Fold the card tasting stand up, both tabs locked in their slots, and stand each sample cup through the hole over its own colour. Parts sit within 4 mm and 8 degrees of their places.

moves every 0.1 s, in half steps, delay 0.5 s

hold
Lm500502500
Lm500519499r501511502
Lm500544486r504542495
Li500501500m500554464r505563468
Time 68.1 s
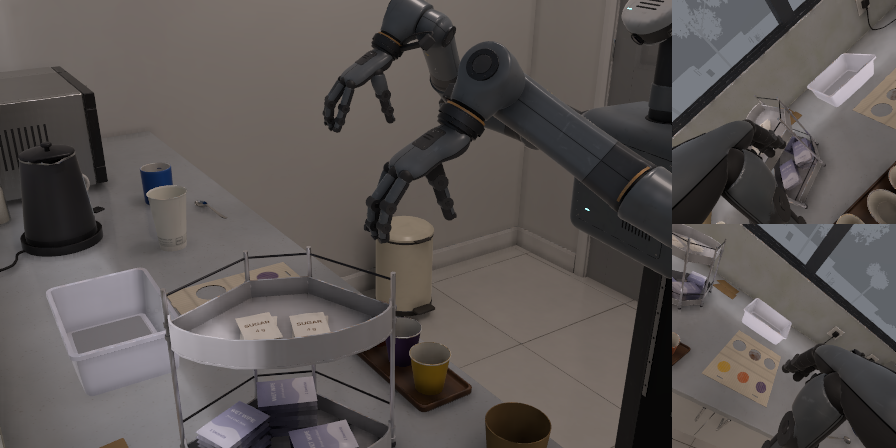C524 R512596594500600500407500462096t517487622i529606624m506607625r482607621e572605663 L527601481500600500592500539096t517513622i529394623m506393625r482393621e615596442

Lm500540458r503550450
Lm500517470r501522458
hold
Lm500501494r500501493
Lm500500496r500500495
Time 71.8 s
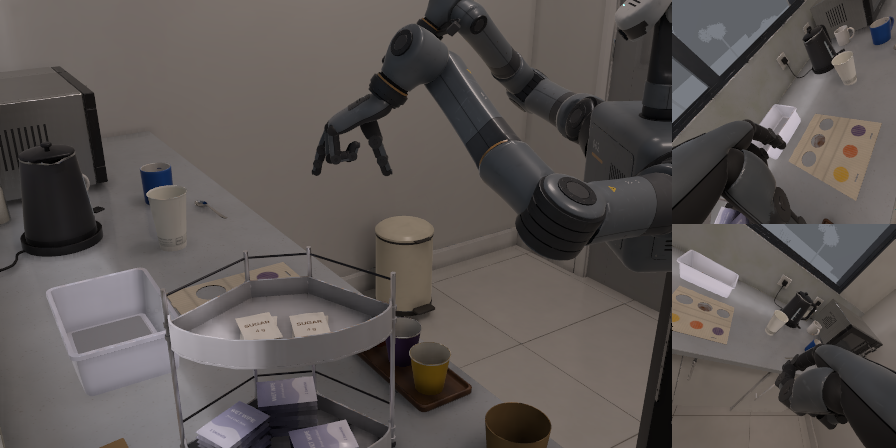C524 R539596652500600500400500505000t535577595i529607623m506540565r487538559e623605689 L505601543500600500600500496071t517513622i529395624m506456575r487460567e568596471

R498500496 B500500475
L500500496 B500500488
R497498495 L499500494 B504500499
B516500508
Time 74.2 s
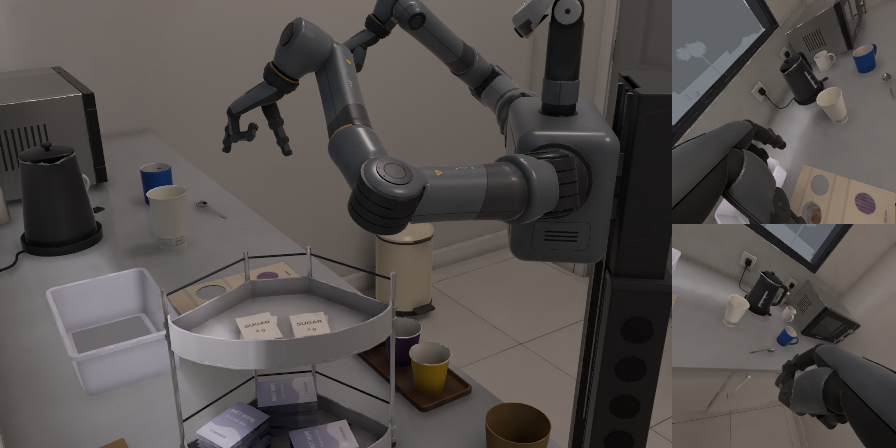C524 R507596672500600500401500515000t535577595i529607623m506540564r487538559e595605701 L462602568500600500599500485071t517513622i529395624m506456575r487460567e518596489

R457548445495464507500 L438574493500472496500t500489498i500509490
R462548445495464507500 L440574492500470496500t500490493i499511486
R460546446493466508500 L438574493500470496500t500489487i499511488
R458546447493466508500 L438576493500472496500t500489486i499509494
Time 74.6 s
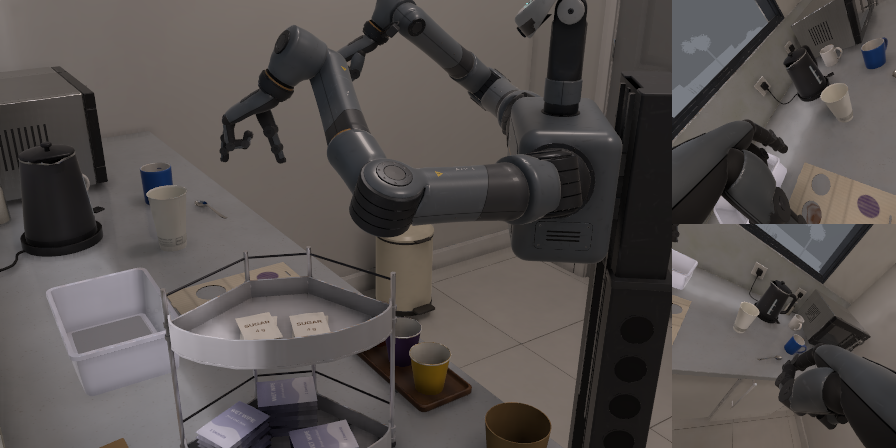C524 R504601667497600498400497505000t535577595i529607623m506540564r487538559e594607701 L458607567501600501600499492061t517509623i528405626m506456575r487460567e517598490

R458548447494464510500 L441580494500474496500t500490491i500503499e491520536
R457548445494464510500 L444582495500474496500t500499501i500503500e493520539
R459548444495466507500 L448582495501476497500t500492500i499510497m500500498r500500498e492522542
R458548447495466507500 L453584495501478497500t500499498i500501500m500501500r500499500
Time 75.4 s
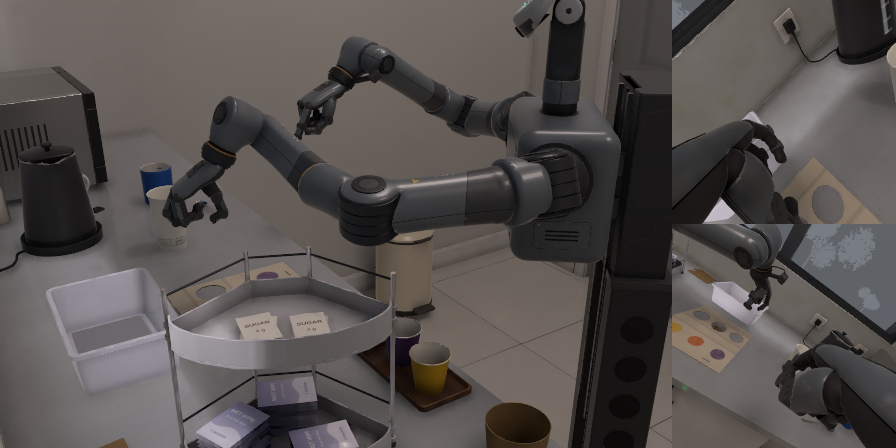C524 R485622643490599487413485453000t535577595i529607623m506540564r487538559e581623696 L431641564510599504594489534026t517484611i526428609m506456575r487460567e512608504

R460562446494466510500 L487528497
R458568447494466510500
R458572447496466509500 L500498500501500502500
R459578449496466509500
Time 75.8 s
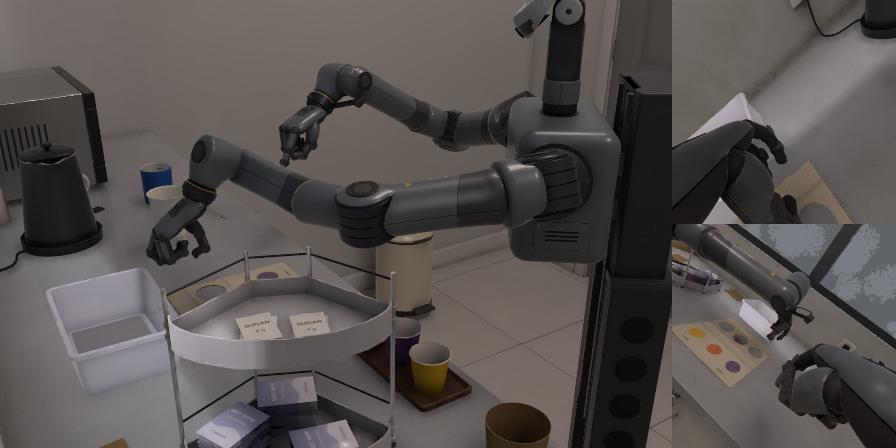C524 R476633631489597480429478433000t535577595i529607623m506540564r487538559e571631690 L422659563512599506587486547023t517482608i526428609m506456575r487460567e511614515

R460580451496468509500
R462580454496472506500
R470568461496476506500
R477550471498482505500
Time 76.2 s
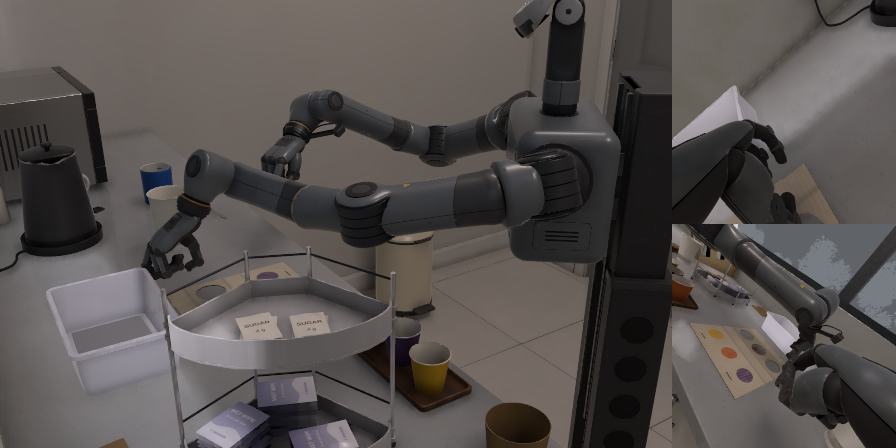C524 R465649617490596472454471416000t535577595i529607623m506540564r487538559e558639678 L420664563512599507586487550021t517479607i526428609m506456575r487460567e512616520

R488528486499490503500
hold
R501498502
hold
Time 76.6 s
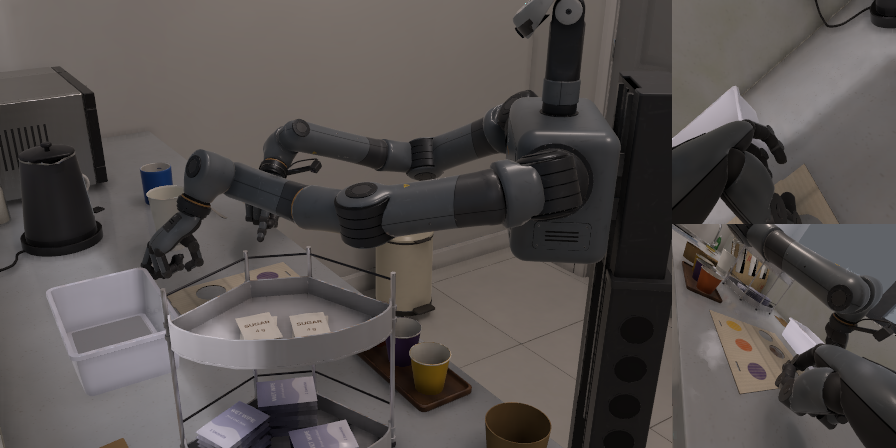C524 R458665607493594468473467409000t535577595i529607623m506540564r487538559e551642668 L420664563512599507586487550021t517479607i526428609m506456575r487460567e512616520

hold
hold
R498518501 L496520496
R496536500 L490538494
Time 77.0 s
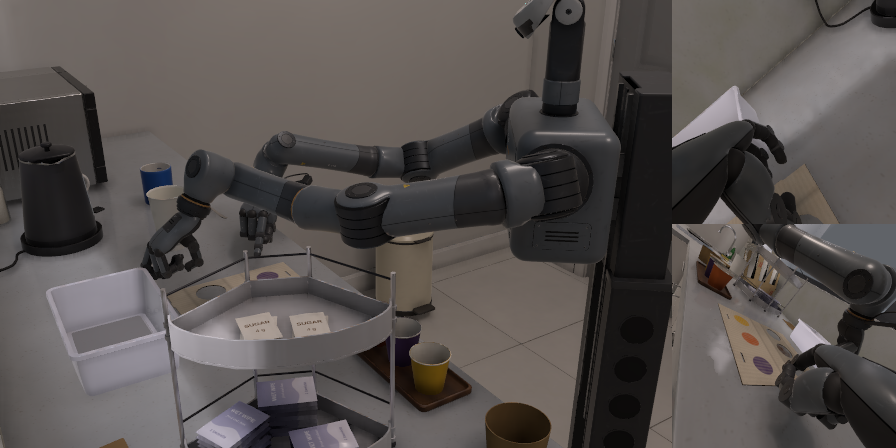C524 R456670605493594466480466408000t535577595i529607623m506540564r487538559e547642662 L420664563512599507586487550021t517479607i526428609m506456575r487460567e512616520

R496542500500498500500 L490544494
R496538502 L494538496
R501534502 L498532496
R503528501i500503498 L502526499
R503526501i500501498 L500516500
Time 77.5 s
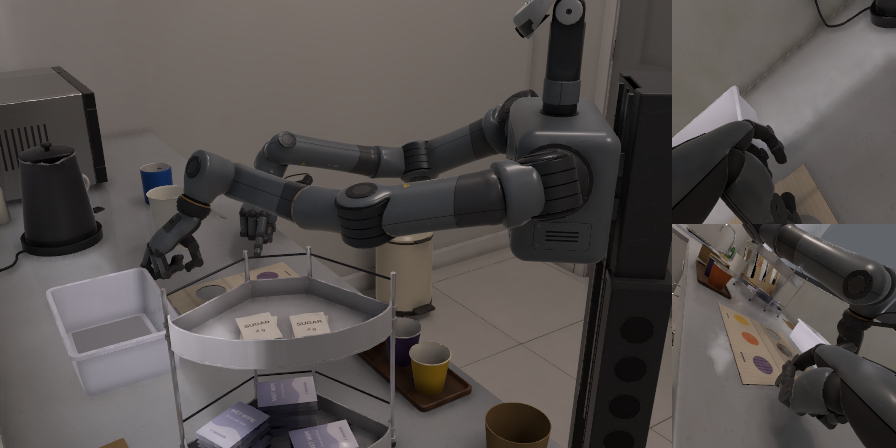C524 R456673605493594467480466408000t535577595i529607623m506540564r487538559e547643661 L419667562512599507586486550021t517479607i526428609m506456575r487460567e512618521

R501522497i500500499
Ri500496499
Ri499494500 Li500499501
Ri500496500
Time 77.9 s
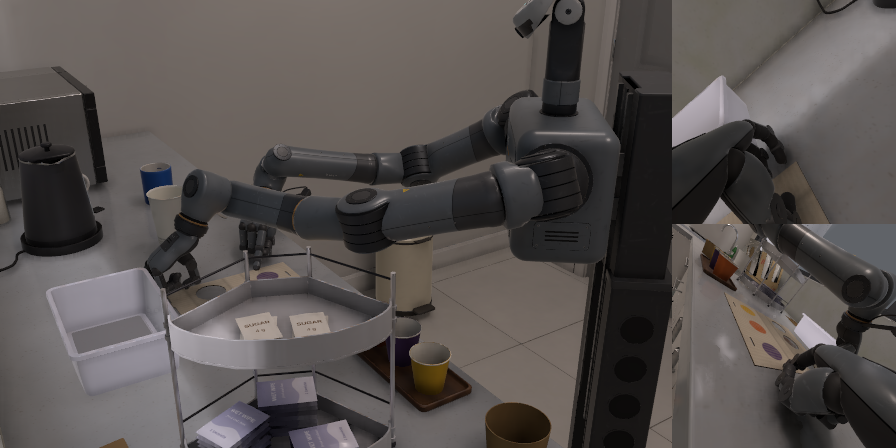C524 R455679605493594466481465408000t535577595i529609622m506540564r487538559e547644660 L418674561512599507586486550021t517479607i526428609m506456575r487460567e512620523

R501516497504500500500t500498502i500496501 L503504501i500498501
Ri499494502 L507500501
Rt500497503i499494503 L511500504i500499501
R501516497t500496504i499493503 L513500507
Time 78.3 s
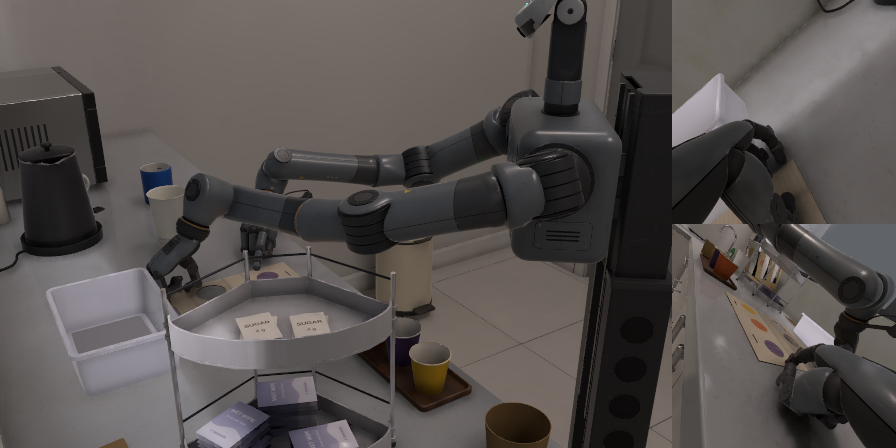C524 R455680606493593464480464409000t535579593i530615618m506540564r487538559e547645659 L418675561511599507586487550020t517479607i526429608m506456575r487460567e512621523

Ri499493504 L508494507500498500500
Rt500496504i499492504 L504488504498500501500e498490492
Rt500496504 L503482505496500504500i500505499e499488489
Rt500496505 L503478505496500509500
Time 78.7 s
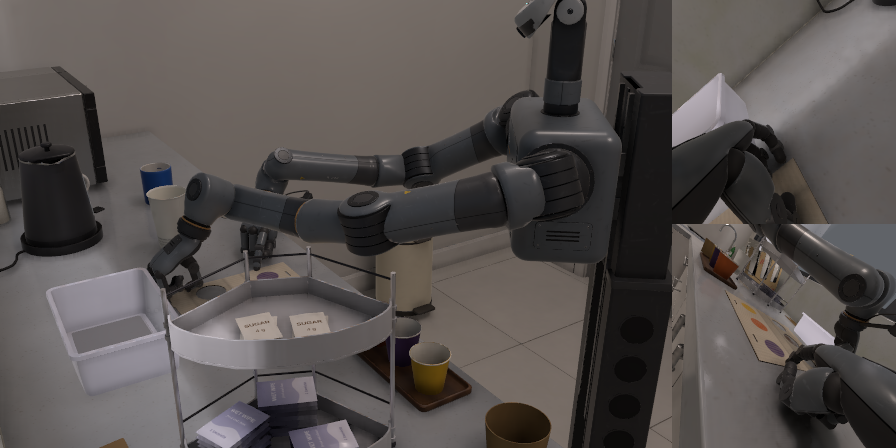C524 R455680605492593465480464409000t535579592i530614617m506540564r487538559e547645659 L419675562511599507586487550021t517479607i526427609m506456575r487460567e513621521

Ri499492504 L505474506495502512500i499507498
Rt501496505i499492504 L509470509493502513500i499508498
Ri499491504 L512466512491500513500i499509497
R500520500i499490504 L517464516490500516500
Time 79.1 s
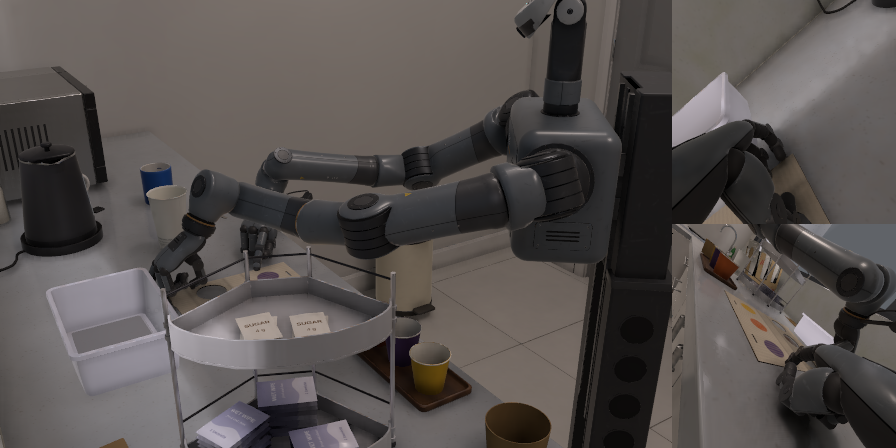C524 R455680605492593464481463409000t535578593i530613618m506540564r487538559e547645659 L421673562510599506585489551023t517479607i527423610m506456575r487460567e512620519

Rt500496503i499490504 L522462518489502519500i499510496
Ri499489504 L528464520489502519500i499511496
L532470524488502517500i499512496
L535474525488502517500i499513496e498490492
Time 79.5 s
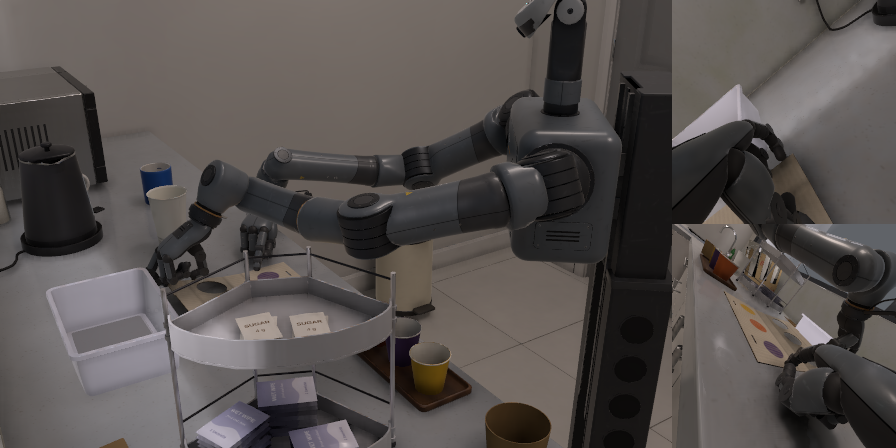C524 R455680605492593464481463409000t535577595i530612619m506540564r487538559e547645659 L422666563500600501586499551023t517480607i527423611m506456575r487460567e512619514

L536478527488502517500
Ri499489504 L532484524489502514500i499511496
L521496516493502508500i499510497
Rt501498502 Li499508498
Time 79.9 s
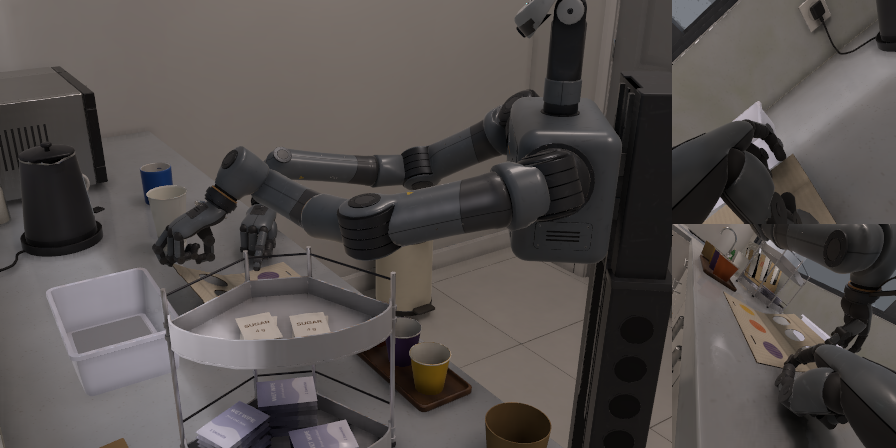C524 R455680605492593463481463409000t535577595i530611620m506540564r487538559e547645659 L426657565486599493584516551023t517480607i527424610m506456575r487460567e512618511

hold
Li500505500
L499514503500502496500t500503500i500502501
Rt500499502 L498510496500510491500t500508503i500495505
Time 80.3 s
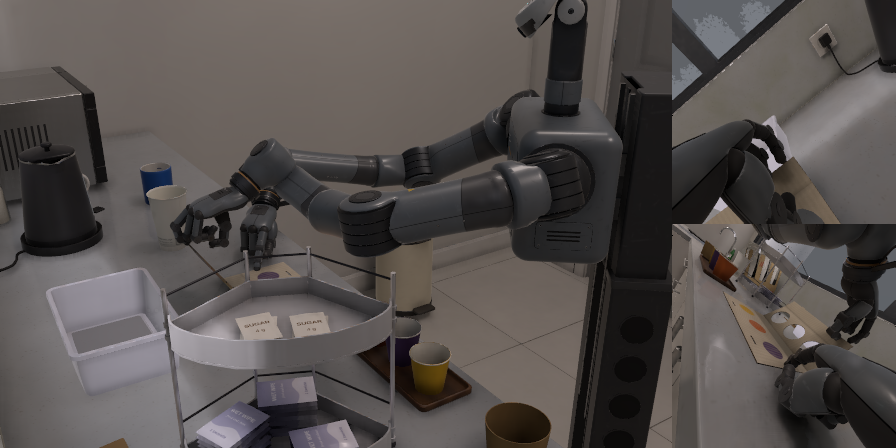C524 R455680605492593463481463409000t535576595i530611620m506540564r487538559e547645659 L432651569473595485581531549020t517479607i526430607m506456575r487460567e512616510

L496506488503520487500t500513511i501487514
L494504483505524487500t500511511i501490513
L492498479505524487500i501491509
Rt500499501i499487504 L489496479503524487500i501495501
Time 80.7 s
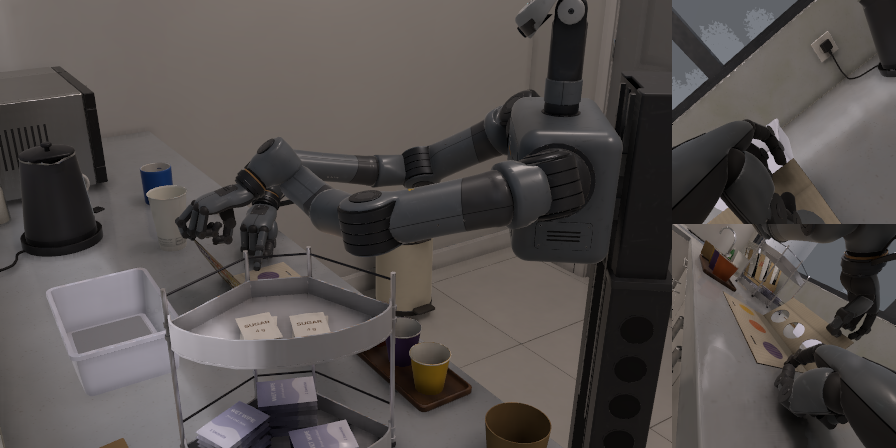C524 R455680605492593463481463409000t536576595i530611620m506540564r487538559e547645659 L433650569472595485581532549019t517479607i526431607m506456575r487460567e512616510

L488500481503524487500
Ri499488504 L487508478501524488500i500500498
L485514474499524489500i500500499
Ri499487504 L480528470497522490500e509494473
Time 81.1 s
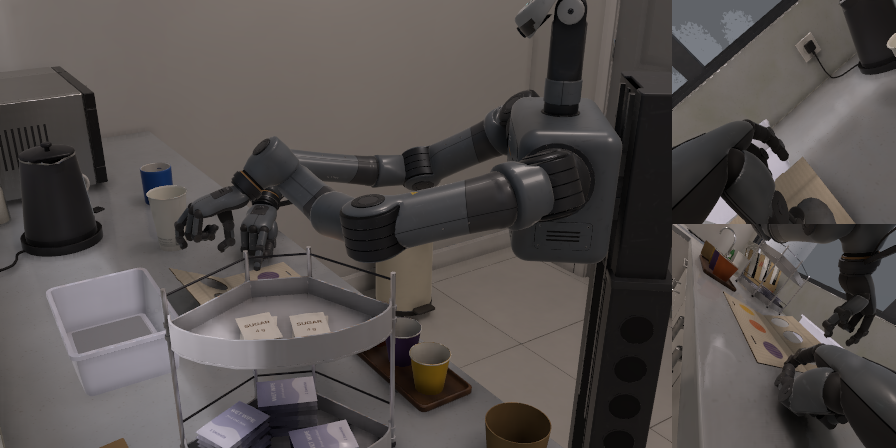C524 R455680605492593463481462409000t536577595i530612620m506540564r487538559e547645659 L433651567478597490590524537039t517493618i527417621m506456575r487460567e513616504

Rt499499500 L475538468496522491500
L473544469494524492500
L474548470493524490500
Ri499486503 L478550478493518486500
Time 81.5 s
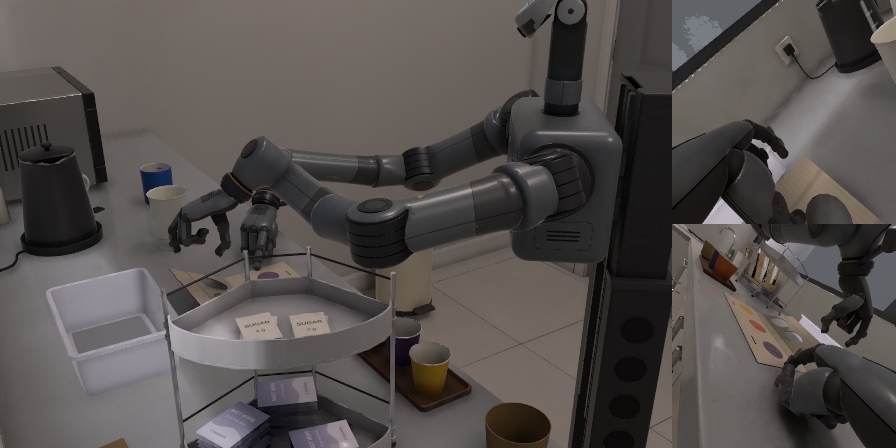C524 R455680605492593463481462409000t536577595i530612620m506540564r487538559e547645659 L431651562485599495597515520042t517493619i527414621m506456575r487460567e515614496

L484548490494512483500
L494534501499514485500
Ri499486504 L503518510504520491500
Rt501500501i499487504 L505508511510522497500
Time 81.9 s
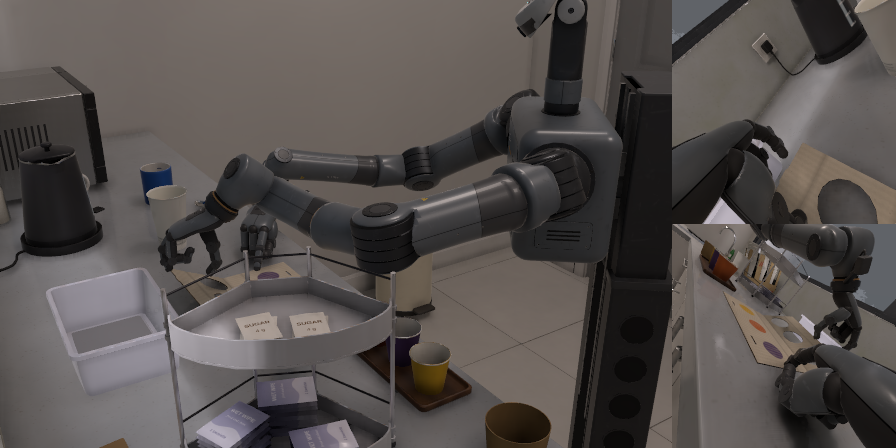C524 R455680605492593463481462409000t535577594i530611620m506540564r487538559e547645659 L427659555491599493600509502042t517493619i527414621m506456575r487460567e517614492

L506504508514522502500t500501500
Rt501500502 L506504508513518509500t499501500
Ri499487505 L506506508510512515500
Rt500499501 L506510508509508518500i500503500
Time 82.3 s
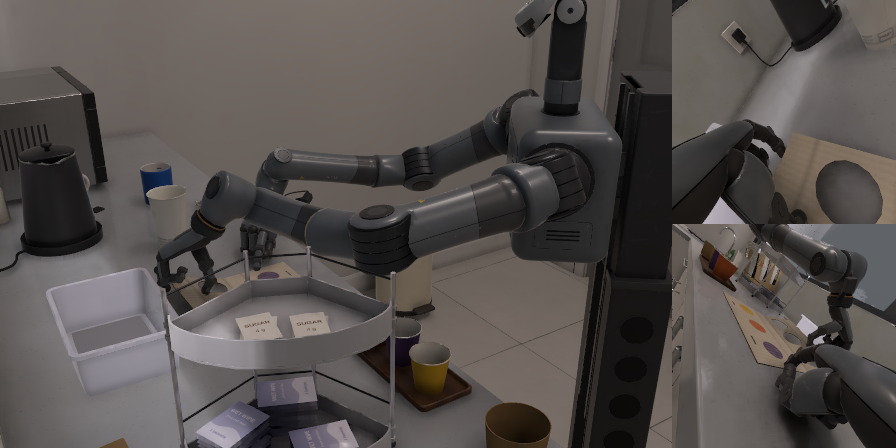C524 R455680605492593463481462409000t535577594i530611619m506540564r487538559e547645659 L425667553501600491599498490042t517494619i527414621m506456575r487460567e516616494

Ri498485505 L506514508507504519500
L506518508506502517500i500504499
L509518509506504517500e516518479
L512516510504504518500e518518478
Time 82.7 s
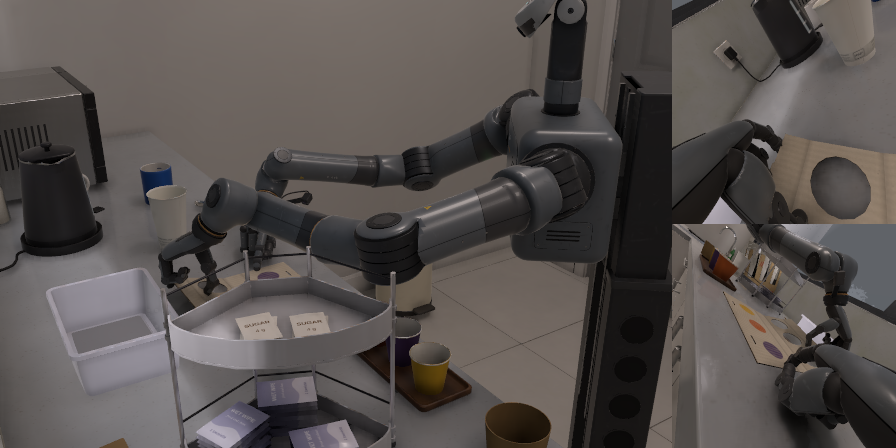C524 R455680605492593463481462409000t536578595i530611620m506540564r487538559e547645659 L426666555494600500597506476043t518494619i528411621m506456575r487460567e520618487

L516514510504502518500t502503501i500503500e517522480
L519510511505500515500t503503501e518522482
Rt499499500i498484505 L521508514506500513500e517520485
L521508514505500511500t503505500
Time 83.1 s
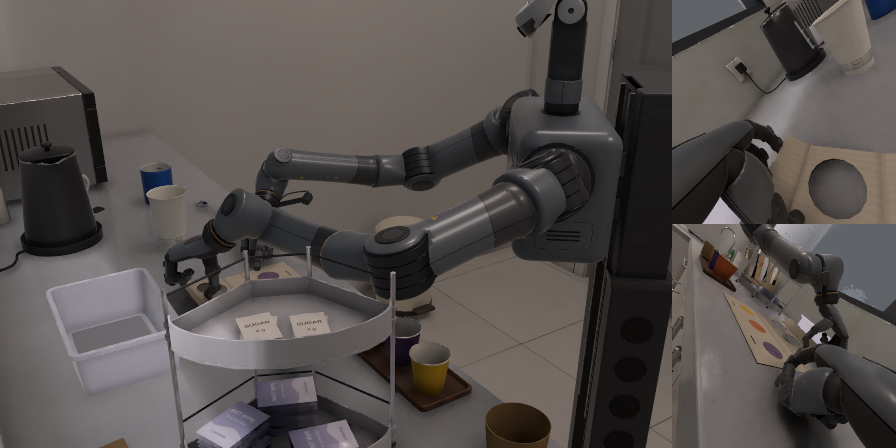C524 R455680605492593463481462409000t536577595i530611620m506540564r487538559e547645659 L427667555483599504595517475042t515493619i527413620m506456575r487460567e522620484

L521508514t503505500i500504500
L519508515500502500500t502505500
L515506513500500496500t501504500i499506500
Rt501500500 L506492508498490487500
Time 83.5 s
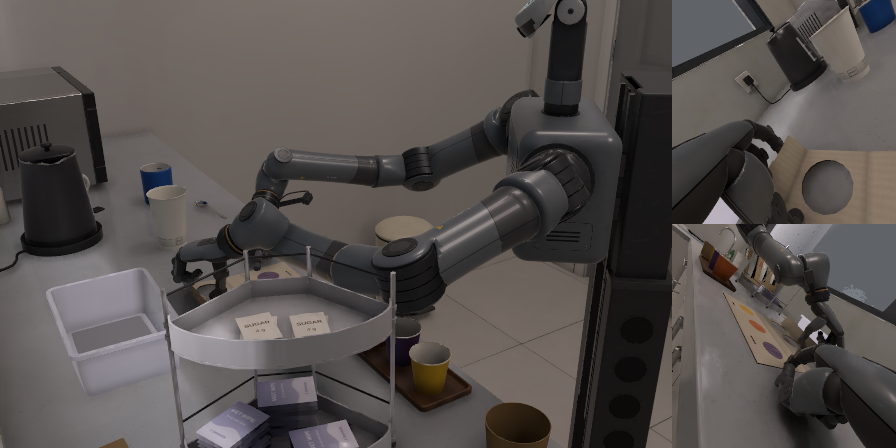C524 R455680605492593463481462409000t535577595i530611620m506540564r487538559e547645659 L430667557471596507592529475041t516492619i527412620m506456575r487460567e526624479

L496478502497478481500
Rt501501500 L490474498496472479500t499498500i499506500
Ri498484504 L490478498497472477500t499497500
L487482495498474474500i500504500
